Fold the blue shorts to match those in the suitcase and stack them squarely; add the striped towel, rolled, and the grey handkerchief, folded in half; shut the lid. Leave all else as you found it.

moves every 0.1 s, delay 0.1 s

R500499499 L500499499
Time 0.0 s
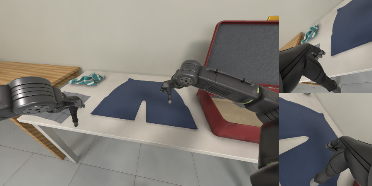C537 R536582351500600500478500597081t513490603i518589604m503589605r489590602l476588586e608554295 L438579317500600500523500403081t513510603i518411604m503410605r489410602l476412586e381539250 E487537

E490500
E465501
E431502
E402503
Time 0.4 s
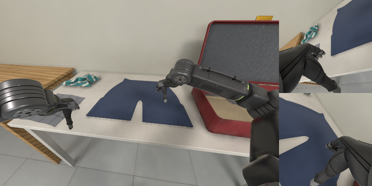C537 R526582354500600500470500595081t513490603i518589604m503589605r489590602l476588586e602554304 L431579312500600500530500405081t513510603i518411604m503410605r489410602l476412586e380538240 E483537

E389504
E395504
E419503
hold
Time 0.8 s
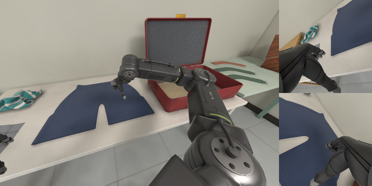C538 R468581352500600500431500572081t513490603i518589604m503589605r489590602l476588586e558554340 L401579272500600500569500428081t513510603i518411604m503410605r489410602l476412586e386538186 E457538

hold
hold
hold
hold
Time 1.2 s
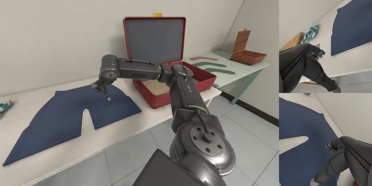C538 R454581347500600500423500564081t513490603i518589604m503589605r489590602l476588586e545554346 L397579261500600500577500436081t513510603i518411604m503410605r489410602l476412586e392538173 E450538

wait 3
R501497499 L501497499
R501493499e499494500 L501493499e500494501
R501487499e499488500 L501488499e500488501
R500482499e499482500 L500483499e500482501
R500478499e499478500 L500478499e500478501
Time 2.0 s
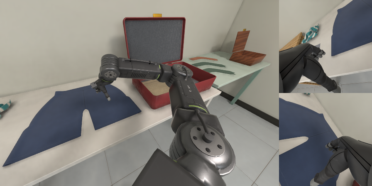C538 R454581347500600500423500564081t513490603i518589604m503589605r489590602l476588586e545554346 L397578261500600500577500436081t513510603i518411604m503410605r489410602l476412586e392538173 E450538

R500474499e499475500 L500473499e500475501
R501469499e498473500 L501469499e500473501
R501467499e498472500 L501468499e500472501
R501467499e498472500 L501468499e500472501
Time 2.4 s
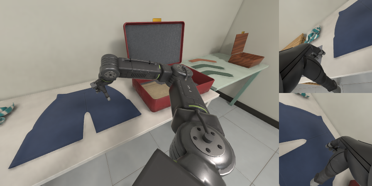C538 R454581347500600500423500564081t513490603i518589604m503589605r489590602l476588586e545554346 L397578261500600500577500436081t513510603i518411604m503410605r489410602l476412586e392538173 E450538

R500470499e499472500 L501470499e500472501
R500471499e499473500 L501471499e500472501
R500472499e499473500 L500472499e500472501
R501471499e499472500 L500471499e500472501
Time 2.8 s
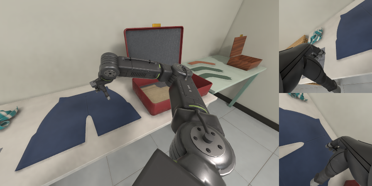C538 R454579347500600500423500564081t513490603i518589604m503589605r489590602l476588586e545553346 L397577261500600500577500436081t513510603i518411604m503410605r489410602l476412586e392537173 E450538

R501472499e500472500 L500472499e500473501
R501473499e500473500 L501473499e500474501
R501474499e499475500 L501474499e500475501
R501476499e499476500 L501476500e499476501
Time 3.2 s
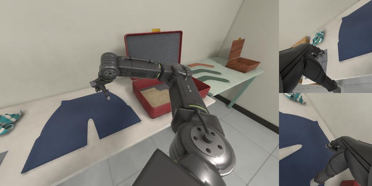C538 R454579347500600500423500564081t513490603i518589604m503589605r489590602l476588586e545553346 L397577261500600500577500436081t513510603i518411604m503410605r489410602l476412586e392537173 E450538

R501474499e499475500 L501474500e499474501
R500473499e499473500 L501473499e499473501
R500470499e499471500 L501471499e500471500
R500472499e499473500 L500473499e500473500
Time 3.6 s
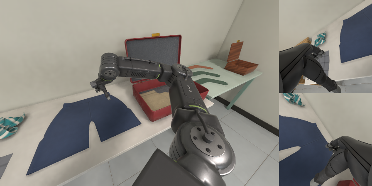C538 R454580347500600500423500564081t513490603i518589604m503589605r489590602l476588586e545554346 L397577261500600500577500436081t513510603i518411604m503410605r489410602l476412586e392537173 E450538

R501473499e499474500 L500473499e500474501
R501474499e499474500 L501474499e499475501
R501472499e499472500 L501472499e499473501
R501470499e499471500 L501470499e500471501
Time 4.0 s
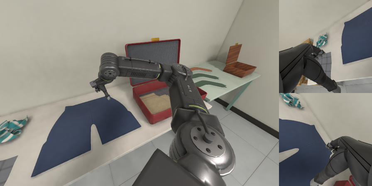C538 R454580347500600500423500564081t513490603i518589604m503589605r489590602l476588586e545553346 L397577261500600500577500436081t513510603i518411604m503410605r489410602l476412586e392537173 E450538

R501470499e499472500 L501471499e500472500
R501472499e499474500 L501472499e500473501
R501472499e499474500 L501472499e500473501
R500474499e499474500 L500473499e500474501
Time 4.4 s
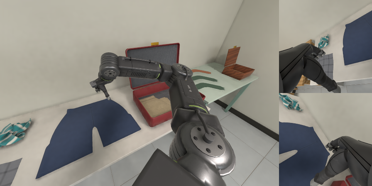C538 R454579347500600500423500564081t513490603i518589604m503589605r489590602l476588586e545553346 L397577261500600500577500436081t513510603i518411604m503410605r489410602l476412586e392537173 E450538

R500474499e499475500 L500475499e500475501
R500474499e499475500 L500475499e500476501
R501475499e499477500 L501476499e500476501
R501477499e499477500 L501477499e499477501
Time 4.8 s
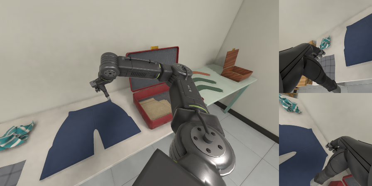C538 R454579347500600500423500564081t513490603i518589604m503589605r489590602l476588586e545553346 L397577261500600500577500436081t513510603i518411604m503410605r489410602l476412586e392537173 E450538

R501475499e499475500 L501474499e499475501
R501472499e499472500 L501471499e499473501
R501470499e499471500 L501470499e500471501
R501471499e499472500 L501471499e500472500
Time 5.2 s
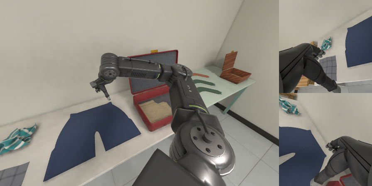C538 R454580347500600500423500564081t513490603i518589604m503589605r489590602l476588586e545554346 L397577261500600500577500436081t513510603i518411604m503410605r489410602l476412586e392538173 E450538

R501473499e499474500 L501474499e500474501
R501476499e499476500 L501477499e499476501
R500481499e500477500 L501481499e499477501
R500486499e500482500 L501485499e499482500
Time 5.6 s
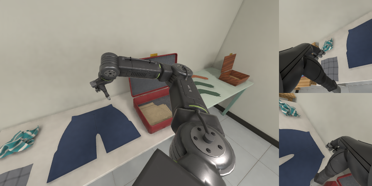C538 R454580347500600500423500564081t513490603i518589604m503589605r489590602l476588586e545553346 L397577261500600500577500436081t513510603i518411604m503410605r489410602l476412586e392537173 E450538

R501491499
R501495499
hold
L500498499
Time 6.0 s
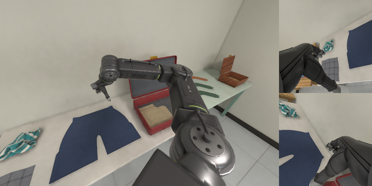C538 R454581347500600500423500564081t513490603i518589604m503589605r489590602l476588586e545554346 L397579261500600500577500436081t513510603i518411604m503410605r489410602l476412586e392538173 E450538

hold
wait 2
E509504
E533515
E567529
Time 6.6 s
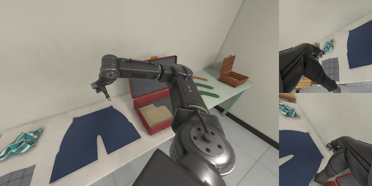C538 R455581348500600500424500565081t513490603i518589604m503589605r489590602l476588586e546554346 L397579261500600500576500435081t513510603i518411604m503410605r489410602l476412586e391538173 E450538

E599544
E622553
E629557
E621553
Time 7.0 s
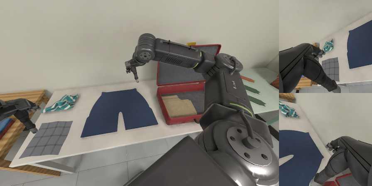C547 R501578358500600500452500588081t513490603i518589604m503589605r489590602l476588586e585550324 L416575298500600500548500412081t513510603i518411604m503410605r489410602l476412586e379534218 E471547

E597543
E563528
hold
hold
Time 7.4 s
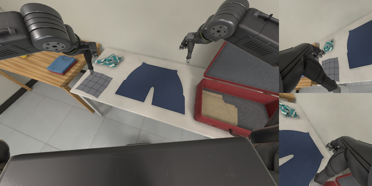C559 R558574348500600500495500600081t513490603i518589604m503589605r489590602l476588586e619546280 L455571331500600500505500400081t513510603i518411604m503410605r489410602l476412586e387530276 E498559

hold
hold
hold
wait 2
B502503496
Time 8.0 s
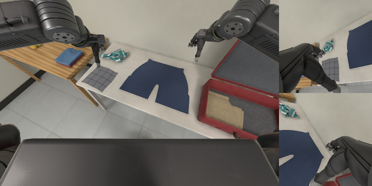C560 R563573346500600500500500600081t513490603i518589604m503589605r489590602l476588586e621546275 L460571334500600500500500400081t513510603i518411604m503410605r489410602l476412586e389530281 E500560

B506510487
B512519475
B518526464
B523533455
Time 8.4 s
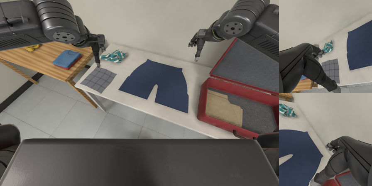C560 R562573346500600500500500600081t513490603i518589604m503589605r489590602l476588586e619546277 L459570334500600500500500400081t513510603i518411604m503410605r489410602l476412586e387530282 E500560

B527540447
B531545439
B534549432
B536552428
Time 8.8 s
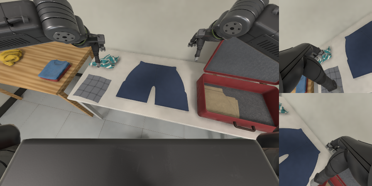C560 R563573346500600500500500600081t513490603i518589604m503589605r489590602l476588586e620546276 L460571334500600500501500400081t513510603i518411604m503410605r489410602l476412586e389530282 E500560

B538554425
B539555424
B539555425
B538553428
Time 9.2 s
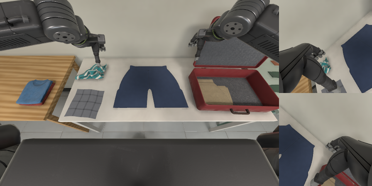C560 R563573346500600500500500600081t513490603i518589604m503589605r489590602l476588586e621546276 L460571334500600500500500400081t513510603i518411604m503410605r489410602l476412586e389530282 E500560

B535550431
B532546437
B528541444
B524535452
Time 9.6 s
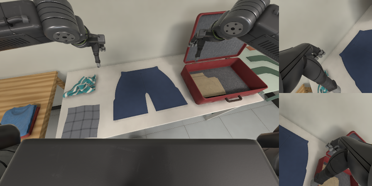C560 R563573346500600500500500600081t513490603i518589604m503589605r489590602l476588586e622546275 L460571334500600500500500400081t513510603i518411604m503410605r489410602l476412586e390530281 E500560

B519528461
B514520472
B508513483
hold
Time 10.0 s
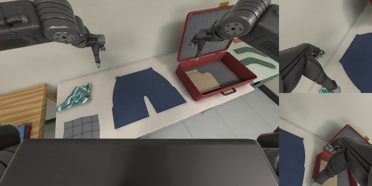C560 R563573345500600500500500600081t513490603i518589604m503589605r489590602l476588586e622546274 L460571333500600500500500400081t513510603i518411604m503410605r489410602l476412586e390530280 E500560

hold
hold
hold
hold
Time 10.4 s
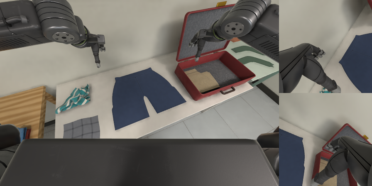C560 R563573346500600500500500600081t513490603i518589604m503589605r489590602l476588586e621546275 L460570334500600500500500400081t513510603i518411604m503410605r489410602l476412586e389530281 E500560

hold
hold
hold
hold
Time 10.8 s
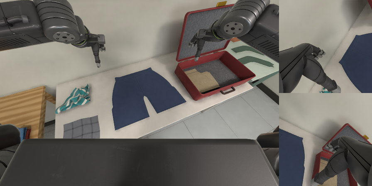C560 R563573346500600500500500600081t513490603i518589604m503589605r489590602l476588586e621546275 L460571334500600500500500400081t513510603i518411604m503410605r489410602l476412586e389530281 E500560

hold
hold
hold
hold
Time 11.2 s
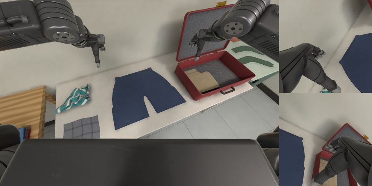C560 R563573346500600500500500600081t513490603i518589604m503589605r489590602l476588586e620546275 L460571334500600500500500400081t513510603i518411604m503410605r489410602l476412586e389530281 E500560

hold
R500501498 L500501498
R500504498e499505501 L500504498e500505501
R500510499e499511501 L500510499e500511501
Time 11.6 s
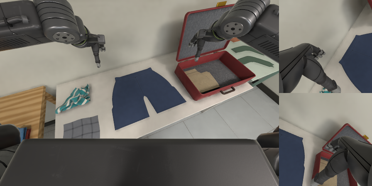C560 R563573346500600500500500600081t513490603i518589604m503589605r489590602l476588586e621546275 L460571334500600500500500400081t513510603i518411604m503410605r489410602l476412586e389530281 E500560

R500517499e499518501 L499517499e501518501
R499523499e499523501 L499523499e500523501
R499528499e500525500 L500528499e500525501
R500528499e500526500 L500529499e500527501
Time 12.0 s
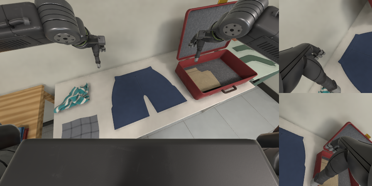C560 R563574346500600500500500600081t513490603i518589604m503589605r489590602l476588586e621546275 L460572334500600500500500400081t513510603i518411604m503410605r489410602l476412586e389530281 E500560

R500527498e500527500 L500528498e501527501
R500526498e500527501 L500527498e500527501
R500523498e499525501 L500523498e500525500
R500526499e499526501 L499525499e500527501
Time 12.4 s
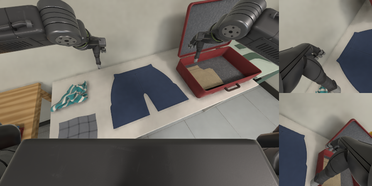C560 R563575346500600500500500600081t513490603i518589604m503589605r489590602l476588586e621546275 L460573334500600500500500400081t513510603i518411604m503410605r489410602l476412586e389530281 E500560

R500524499e499525501 L499524499e501525500
R499526499e499526501 L499526499e501527501
R499525499e499526501 L500525499e501526500
R499527499e499528501 L500527499e501528501
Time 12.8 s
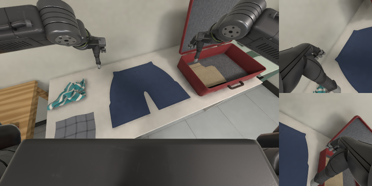C560 R563575346500600500500500600081t513490603i518589604m503589605r489590602l476588586e621545275 L460572334500600500500500400081t513510603i518411604m503410605r489410602l476412586e389530281 E500560

R500528499e499529501 L500528499e501529501
R500529499e499530501 L500529499e500530501
R500527499e499529501 L500527499e500528501
R500525499e499527501 L500526499e500526501
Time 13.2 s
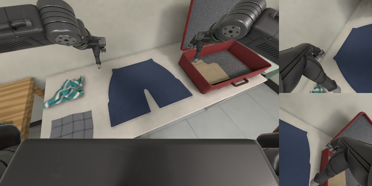C560 R563575346500600500500500600081t513490603i518589604m503589605r489590602l476588586e621545275 L460572334500600500500500400081t513510603i518411604m503410605r489410602l476412586e389530281 E500560

R500523498e499525501 L500524498e500524500
R500524498e499525501 L500525498e500526500
R500526498e499527501 L499526499e500528500
R500527499e499528501 L499527499e500529501
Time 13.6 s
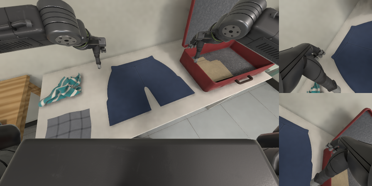C560 R563575346500600500500500600081t513490603i518589604m503589605r489590602l476588586e621545275 L460572334500600500500500400081t513510603i518411604m503410605r489410602l476412586e389530281 E500560

R500525499e499526501 L499525499e500526501
R499523499e499523501 L500523499e501523501
R499523499e499523501 L500522499e501523500
R499523499e499526502 L500522499e501525500
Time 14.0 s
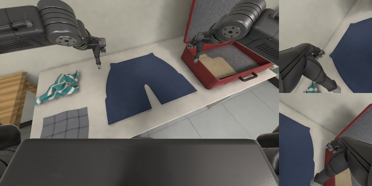C560 R563575346500600500500500600081t513490603i518589604m503589605r489590602l476588586e621546275 L460573334500600500500500400081t513510603i518411604m503410605r489410602l476412586e389530281 E500560

R500520499e499526502 L500520499e501525500
R500515499e499520502 L500516499e500520500
R500509499
hold
